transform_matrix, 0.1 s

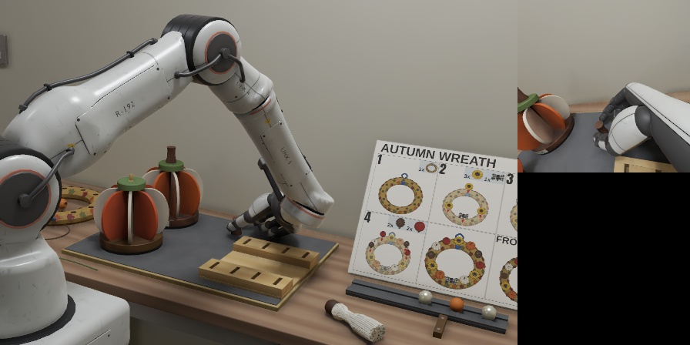R 762 30 842, 1 82 -58, 100 -1 1, 14, tips 21 42 176, 25 93 178, 6 62 105, -14 57 94, -31 56 85. Base. Camera -471 -625 1365, 86 43 -27, 46 -89 5
matrix: 0.001 1.000 0.012 0.762 0.575 -0.010 0.818 0.030 0.818 0.006 -0.575 0.842; gripper: 0.014; thumb: 0.021 0.042 0.176; index: 0.025 0.093 0.178; middle: 0.006 0.062 0.105; ring: -0.014 0.057 0.094; little: -0.031 0.056 0.085
base: 0.000 0.000 0.000

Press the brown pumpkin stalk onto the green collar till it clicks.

matrix: 0.001 1.000 0.013 0.762 0.576 -0.011 0.818 0.031 0.818 0.006 -0.576 0.841; gripper: 0.009; thumb: 0.021 0.046 0.176; index: 0.025 0.090 0.178; middle: 0.005 0.062 0.106; little: -0.030 0.056 0.085
